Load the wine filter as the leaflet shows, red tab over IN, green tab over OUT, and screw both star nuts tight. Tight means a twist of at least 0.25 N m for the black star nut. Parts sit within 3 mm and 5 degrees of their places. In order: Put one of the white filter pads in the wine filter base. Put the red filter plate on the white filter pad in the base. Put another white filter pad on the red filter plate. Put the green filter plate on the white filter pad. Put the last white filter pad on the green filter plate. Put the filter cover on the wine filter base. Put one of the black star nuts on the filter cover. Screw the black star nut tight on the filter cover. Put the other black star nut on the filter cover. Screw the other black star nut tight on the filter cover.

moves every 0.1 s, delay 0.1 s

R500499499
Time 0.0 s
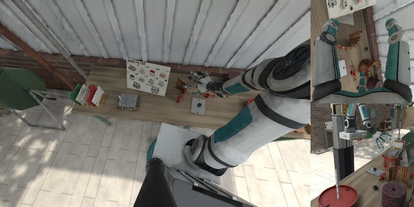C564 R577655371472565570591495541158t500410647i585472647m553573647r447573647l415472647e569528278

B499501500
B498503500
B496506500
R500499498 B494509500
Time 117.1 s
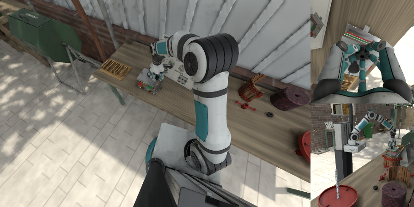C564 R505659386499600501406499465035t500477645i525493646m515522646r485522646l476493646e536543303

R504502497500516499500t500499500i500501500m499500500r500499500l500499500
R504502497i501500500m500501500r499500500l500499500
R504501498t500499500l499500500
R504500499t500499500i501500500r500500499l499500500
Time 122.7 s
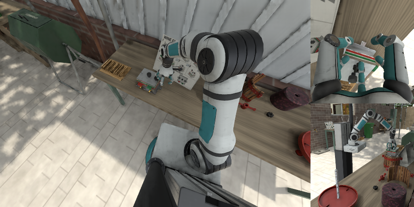C564 R519659380499600501414500449071t500453647i545486646m528538646r478528644l456486646e542539299

R478501504500497499500r496512503
R483501513500497500500r492511503
R490500520500497500500r491510502
R501499523500498500500r491506501
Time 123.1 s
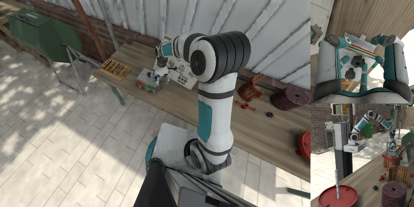C564 R512660383500600500416500445077t500453647i545486646m528538646r480541646l456486646e539541301

R510499520501498500500r492502501
R518499513501498500500r494498501
R521499504500498500500r497493500
R521499494500498500500r500489500
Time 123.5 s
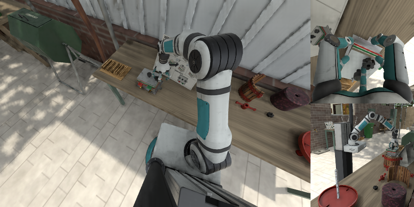C564 R516660390500600500418500442087t500453647i545486646m528538646r467551647l456486646e539544305

R518500486500498500500r505486499
R510500479500497500500r509487499
R501500476500497500500r513490498
R490500477500496500500r515498499
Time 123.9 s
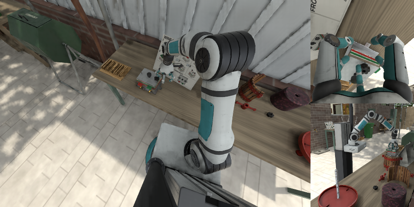C564 R522660385499600501420500441079t500453647i545486646m528538646r462530646l456486646e542542302

R482501484499496499500r511506500
R478501495499496499500r505510502
R478502505r499512503
R483502514500497500500r493513504
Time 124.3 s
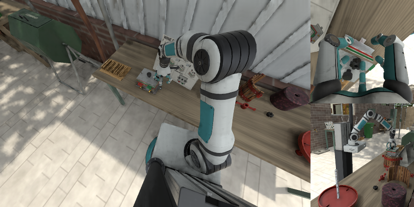C564 R514660382500600500423500437069t500453647i545486646m528538646r486531642l456486646e539541301

R490501520500497500500r487512505
R501500522500497500500r485507503
R509499521r488501502
R508499516501499500500r492496501
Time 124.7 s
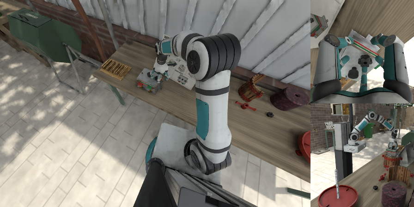C564 R513660389499600499425499433083t500453647i545486646m528538646r474548647l456486646e538544305

R501499509r498494500
R491500496r500493499
R484500485t500502500i498500500m499499501r500498499l502501500
R482499482t500505500i495501500m497497500r503497499l505502500
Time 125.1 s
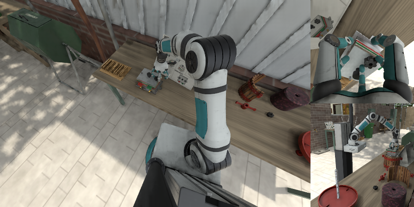C564 R510661390500600500426500433081t500453647i544486646m529537646r469541647l456486646e537546306

R485499484t500509500i492502500m499501500r505496499l508503500
R490500489t500511500i490503500r507493500l510503500
R494499493t500510500i490503500r507491500l510503500
R497499495t500505500i496501500r507490500l505501500
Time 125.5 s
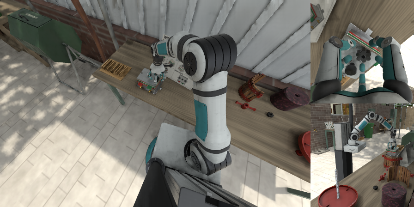C564 R505661386500600500426500433069t500463647i536488646m527538646r474536647l464489647e535544304

Rt500503500i496502500r506491500l504501500
Rt500503499i496501499m497495500r502497499l504501499
R501499499t500508498i490503497m492489498r504494497l510503497
Rt500501500i499500500m499498500r501498500l501500500
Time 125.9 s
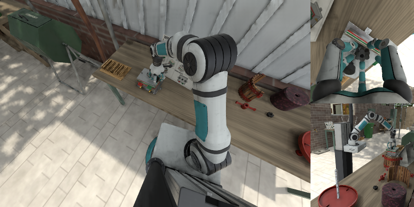C564 R505661385500600500426500433058t500468646i531490646m527536646r480528646l470490646e535544303

R501499499500502500500t500501501i498501501m499499501r502498501l501500501
R501499499500506500500t500502501i499501502m499499501r501499502l497499502
R501499499500508500500r502497501
Rt500505500i496501500m497496500r503496500l499500500
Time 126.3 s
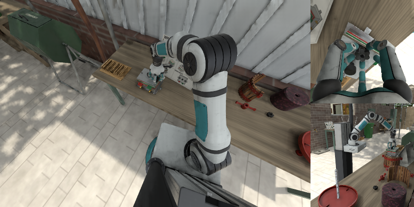C564 R505661385500600500422500437050t500472646i527491647m524532647r482525647l471490647e535544303

Rt500504500i495501500m497496500r503495500
Rt500504500i495502500m497496500r504495500
R500499499t500499500i500500499m497496500r501499500
Rt500499500i500500499m497496500
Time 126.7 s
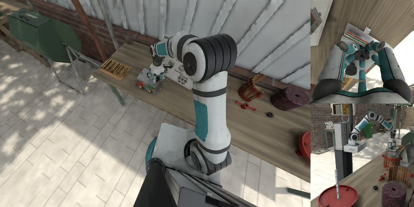C564 R505661385500600500420500439042t500476647i525492648m520528647r484522648l471490647e535544304

Rm497496500
Rm497496500r500500499
Rm497496500
Rm497496500
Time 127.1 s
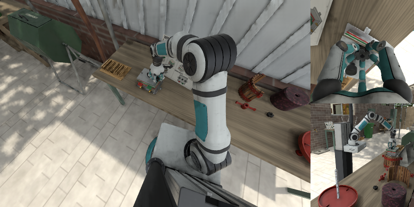C564 R505661385500600500420500439039t500474647i526491647m517523647r483523647l471490647e535544304

Rt500501500m499499500r501498500l501500500
Rt500505498i493503497m496495497r505493497l507502498
Rt500509496i487504494m493490494r508489494l512504495
Rt500511494i484505492m491487492r510487492l514505493
Rt500510495l511504495
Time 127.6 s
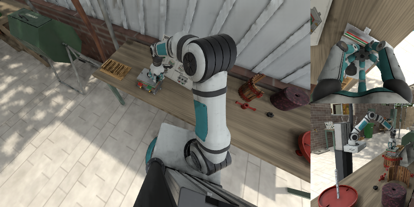C564 R505661385500600500420500439035t500476646i524491646m516521646r484521646l475492645e535544304

Rl510503496
Ri486506494m492489494
hold
Rr510488493
hold
R501498499500510500500
R501498499500531500500
R501498499500547500500
R501498499500553500500t500510495i485507492m491488493r510487492l510504495
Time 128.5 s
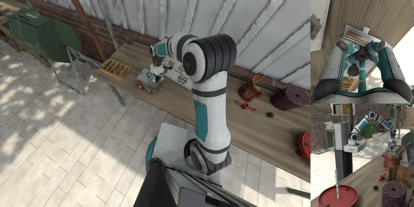C564 R505661385500600500410500456035t500476646i524492646m516521646r485521646l476492645e535544304

R501498499500554500500t500512495i483507491m490486492r512485491l513504494
R500498499500554500500t500510496i485507492m491487493r511486492l511504495
R500498499500554500500t500511495i484508491m490486492r512485491l513504494
R500498499500554500500t500509496i487507493m491489494r509487493l509503496
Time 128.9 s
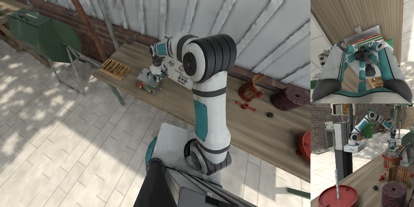C564 R505661385500600500409500542035t500477646i524491646m516521646r485521646l476492645e535544304

R500498499500554501500t500510495i486508492m490489493r509486492l510502495
R500498499500554501500t500512494i484510491m488487492r510484491l512503494
R500498499500555500500t500513493i482511489m486486490r511483489l515503492
R500498499500555500500t500514493i481512489r511481489
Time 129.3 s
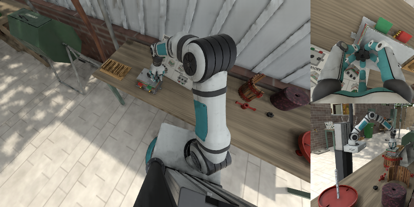C564 R505661385499600500456500590035t500477646i524490646m517520646r486522646l476493645e535544304

R500498499500555500500m484486490l514502493
R499497500501555500500i482515489m480488490r508480490l510500496
R500499500500480500500i484520489m476489489r507483491l511492496
Ri486522489m475492490r505481491l513489496
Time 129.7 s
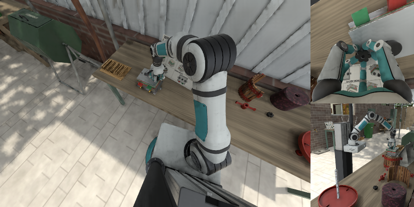C564 R505661385500600500533500595035t500476646i521485646m523517646r489521645l477500643e535544304

Ri487522489r508483490l514489495
Ri486517489m481486489r515487490l514495494
Ri484514489m484485489r518489490l513498494
R502499500500509500500
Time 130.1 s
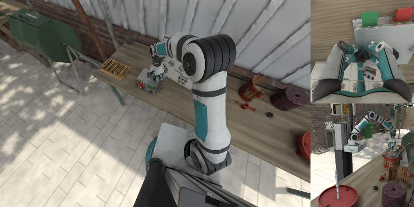C564 R505661385500600499496501600034t500477646i522493646m515522646r481516645l478492644e535544304

R502499500500524500500i484513489m485485490r519490490l512498495
R502499500501526500500
R501499500501516500500i484517488m481487489l512495495
Rt501514493i484520488m477489489l512491496
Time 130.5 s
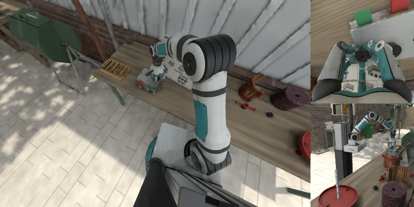C564 R505661385500600499519501598035t500477646i523489646m520520646r487520645l478496643e535544304

hold
Rt501513493i484521488m475490489r512485491l511488496
R501498501t500507497i490509495m489493495r506492496l505498498
R501496502t500501500i499500500m500499500r501500500l500501500
R501495503t500499500i501500500m501500500r500501500l499500500
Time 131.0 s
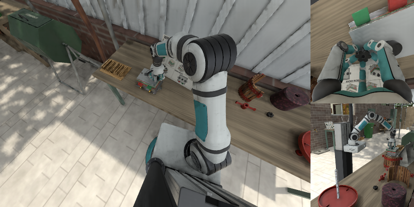C564 R505661385500600500522500597035t500476646i523488646m522520647r487520646l478496644e535544304

R501495502m500501500
R501494501t500501499i500502499r499501500l499499500
R501494501t500501499i500503499m500502500r499502500l499499500
R501493500t500498498i503502499m502505500r497504500l495498500
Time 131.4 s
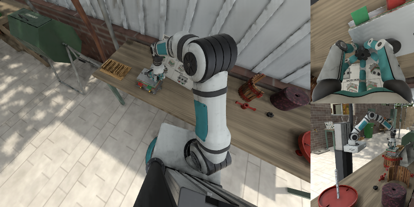C564 R505660385500600500524500597039t500473647i526485647m522521647r487521646l477496644e535544303

R501491500t500493498i508502499m502508500r494506500l491495501
R501488499t500492498i509502499m500507500l491495502
R501484499t500494500i506502500m498504500r495504501l494495502
R501480499t500498501i502501501
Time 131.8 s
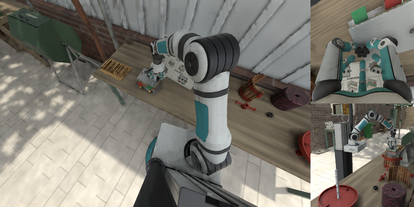C564 R505657386500600500524500597051t500466646i532488646m523527647r482526646l470492645e536543302

R501477498t500501501m498500500
R501481498
R500490499i499500500
hold
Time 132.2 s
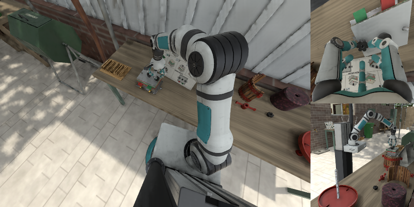C564 R505648385500600500524500597054t500465647i534489647m521529647r480528647l467489646e537540299

hold
hold
R510490495504498501500t500499500i501500500m500501500r499501500l499499501
R521483492507496502500
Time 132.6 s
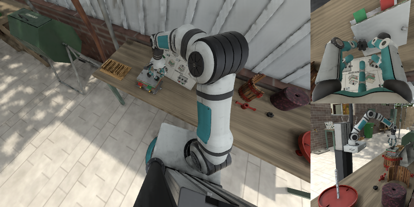C564 R505648386500600500524500597054t500465647i534489647m521528647r480528647l467489646e537540299

R536481487510495503500
R546487483511494502500
R551491482511493501500
R551495482510493499500
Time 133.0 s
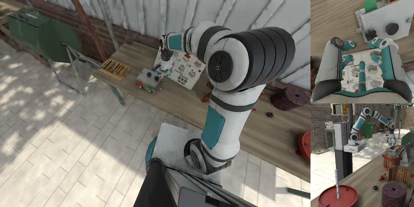C564 R521642381496599515516486598056t500464647i534489647m521529647r479529647l466488647e547529283

R551497483509494498500
R551498482508495497500
R552499482507495495500
R552499482506495494500
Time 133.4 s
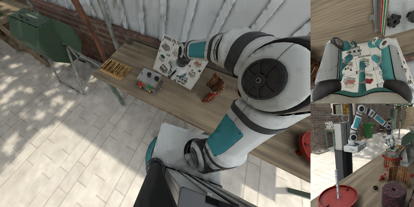C564 R540641375496596526508474596056t500464647i535489647m521529647r479529647l466488647e552525273

R551499483504495494500
R551499483502495494500
R552500483500495494500
R552500483499495493500
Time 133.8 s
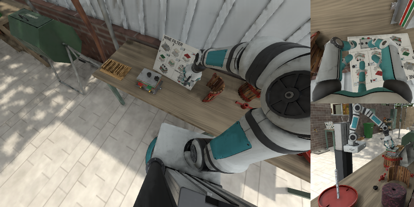C564 R562641368501595532498468595056t500464647i535489647m521529647r479529647l466488647e556523264

R552500484499495493500
R551500483498495493500
R551499483498495493500
R552499484498495493500
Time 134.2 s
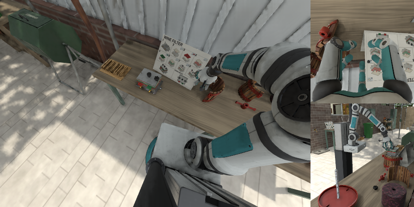C564 R584641361507595532487469594056t500464647i535489647m521529647r479529647l466488647e558523261

R552499484498495494500
R552499484497496494500
R552499484497496494500
R552500483497495494500
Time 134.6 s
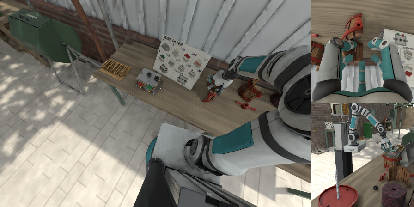C564 R606641354513595530478474594056t500464647i535489647m521529647r479529647l466488647e561523261

R552500484497495494500
R551499484497495494500
R551500484496495494500
R552500484496495494500
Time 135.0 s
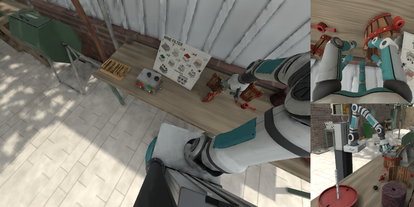C564 R630641346519595527467480592056t500464647i535489647m521529647r479529647l466488647e567524264

R552500484497495494500
R552499484497495495500
R551499484496495495500
R551500484496495495500
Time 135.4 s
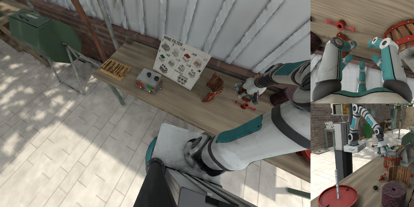C564 R650641341523594524460487591056t500464647i535489647m521529647r479529647l466488647e573526267

R551500484496495496500
R551499484495495497500
R551499484494495499500
R551500484494495500500
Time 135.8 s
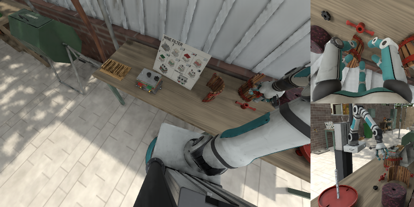C564 R672641334526594520452495588056t500464647i535489647m521529647r479529647l466488647e584530270

R551501484494495502500
R551502484494495503500
R550506484493495504500
R547511485493494506500
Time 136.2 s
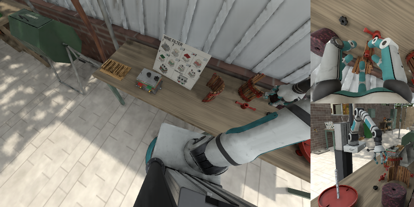C564 R693642327521597513445501584056t500464647i535489647m521529647r479529647l466488647e599539274

R544518486494494507500
R541524487495495507500
R535530489495496507500
R528535491496496506500
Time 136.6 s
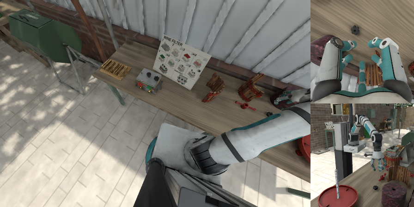C564 R712650321510599506438502579056t500464647i535489647m521529647r479529647l466488647e617556278

R520539494497497505500
R513541495498498504500
R507538497499498502500
R503531499500499501500
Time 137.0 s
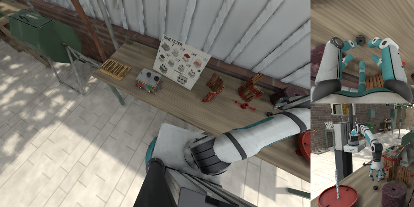C564 R722669318500600500434500575056t500464647i535489647m521529647r479529647l466488647e631581280

R500516500
R499505499
hold
hold
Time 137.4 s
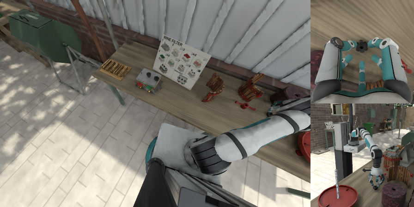C564 R723676317500600500434499575056t500464647i535489647m521529647r479529647l466488647e632584280

R499498500
hold
R498498500
R498498500
hold
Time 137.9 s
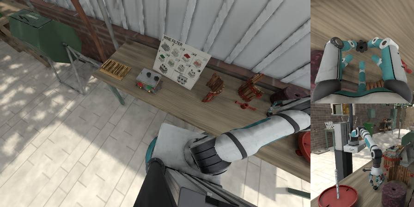C564 R722675318500600500434499575056t500464647i535489647m521529647r479529647l466488647e632584281

hold
R499509499
R499519499t500502500i498501500m499498500r501499500l502501500
R500523499499499500500t500505500i495502500m497496500r503496500l505502500
R500518499i495502500m497496500l505502500
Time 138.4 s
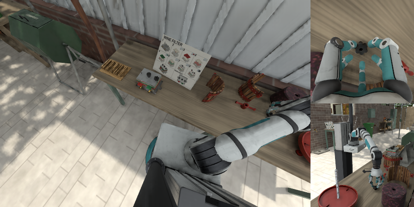C564 R722680318499600500434499575055t500464647i534489647m521529647r479529647l466489647e633586281

R498511499t500505500i494502500m497496500r503496500l505502500
Rt500505500i494502500m497496500r503496500l505502500
Rt500505500i494502500m497496500r503496500l505502500
Rt500505500i494502500m497495500r503496500l506502500
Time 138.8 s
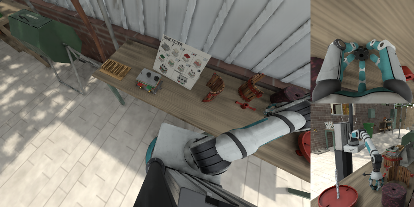C564 R723685317500600500433500574042t500472647i527491647m517524647r483524647l473491647e633589281

Rt500505500i499500499m497495500r503496500l501500499
Rt500501500i497500499m499499500r501499500l503501499
Rt500505497i490503495m495493496r505494496l510503495
Rt500509494i483505492m491488492r509488492l517505492
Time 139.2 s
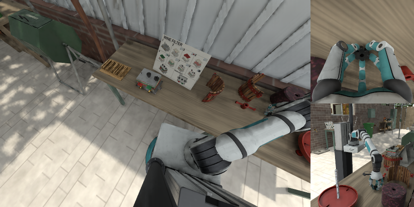C564 R723685317500600500433500575037t500474647i526492647m516522648r484522647l473491647e633589281

Rt500513494i479507490m488484490r511484490l520507490
Ri481507490r511485491
Rm489485491
hold
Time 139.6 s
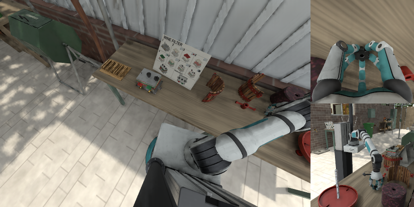C564 R723685317500600500433500574034t500476646i524492647m515521646r485521646l475492646e633589281

R499497499
R499490499
R499482500
R499471500
R499466500
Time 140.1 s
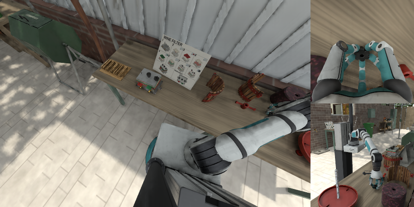C564 R723682317500600500433500575034t500476646i524492647m515521646r485521646l475492646e633587281

R499476499
R499490499
hold
hold
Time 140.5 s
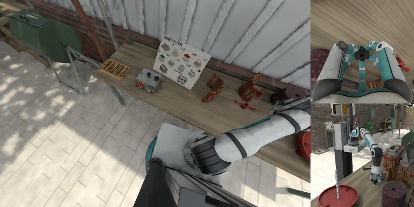C564 R723673317500600500433500575034t500476646i524492647m515521646r485521646l475492646e632583281

hold
hold
hold
R499499499
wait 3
R497484500501499499500
R494468501501498498500
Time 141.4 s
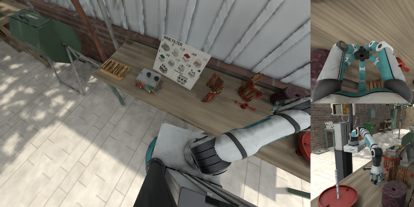C564 R723672317500600500433500574034t500476646i524492647m515521646r485521646l475492646e632583280

R488454503502496496500
R480452505502493494500
R470453508502490493500
R461461511503487492500t500511494i482508491m489484490
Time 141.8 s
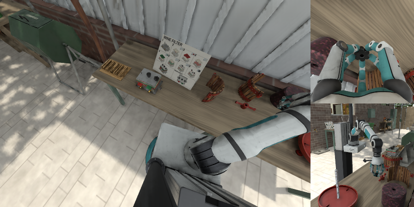C564 R715652320508600503426504567034t500476646i524492647m515521646r485521646l475492646e620560278

R454470514503486491500
R450478515503485491500
R448486516503485492500
R447492516503485492500
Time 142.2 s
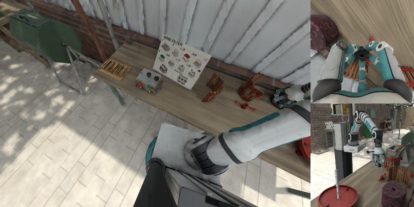C564 R698643326519598510416511552034t500476646i524492647m515521646r485521646l475492646e606544276

R446496517502485493500
R446498517501485494500
R446499517501485496500l518508491
R447499516501485497500
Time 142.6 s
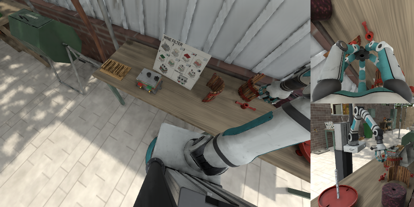C564 R676641334526595517408519533034t500476646i524492647m515521646r485521646l475492646e589533272

R447499516501485497500
R447499517500485498500
R447499517499485499500
R448499517499485500500
